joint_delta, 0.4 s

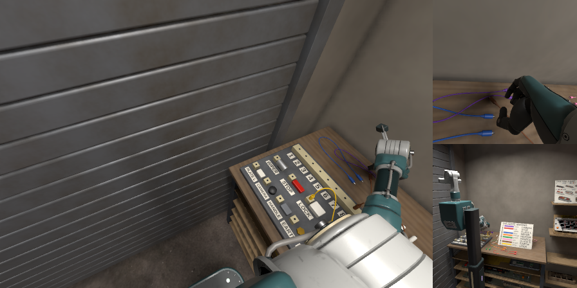R joints -9 37 57 69 -2 -71 70, 183 -779 943, 17 -9 -98, -51 -86 0, 11, tips 17 28 106, 17 66 108, 6 43 74, -10 40 66, -22 39 60. Torso joints 878. Base. Head -25 52. Camera 118 -39 1593, 56 -26 -79, -42 -91 0

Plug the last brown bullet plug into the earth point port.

R547465527414386595695501t500500500i500500500m500500500r500500500l500500500 B500500500 E500500
